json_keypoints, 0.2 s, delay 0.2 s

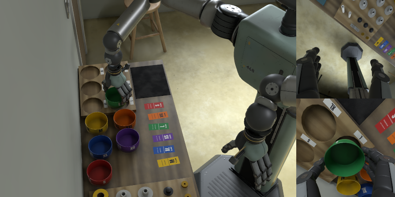R 421 -519 893, 1 1 -100, -30 96 0, 93, tips 0 -59 145, 23 47 147, 0 52 146, -23 47 147. L 448 185 1183, 0 0 -100, 0 -100 0, 126, tips 0 76 145, 23 -74 147, 0 -74 147, -23 -74 147. Base. Camera 1073 473 2172, -43 -51 -74, -76 65 0
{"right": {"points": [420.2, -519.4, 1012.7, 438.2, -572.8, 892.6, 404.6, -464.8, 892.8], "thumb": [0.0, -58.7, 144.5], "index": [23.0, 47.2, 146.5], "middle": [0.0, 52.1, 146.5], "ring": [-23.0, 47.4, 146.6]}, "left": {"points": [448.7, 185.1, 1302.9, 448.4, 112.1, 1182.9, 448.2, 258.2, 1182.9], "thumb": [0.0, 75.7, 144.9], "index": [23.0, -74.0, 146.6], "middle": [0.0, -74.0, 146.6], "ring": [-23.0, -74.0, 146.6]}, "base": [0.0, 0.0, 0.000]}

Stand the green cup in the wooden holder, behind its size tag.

{"right": {"points": [419.3, -517.9, 1012.3, 435.2, -564.3, 892.3, 406.0, -470.3, 892.4], "thumb": [0.0, -45.2, 145.3], "index": [23.0, 40.1, 146.5], "middle": [0.0, 42.7, 146.7], "ring": [-23.0, 40.2, 146.5]}, "left": {"points": [448.7, 185.4, 1302.9, 448.3, 112.1, 1183.0, 448.1, 258.2, 1182.8]}, "base": [0.1, 0.1, 0.000]}
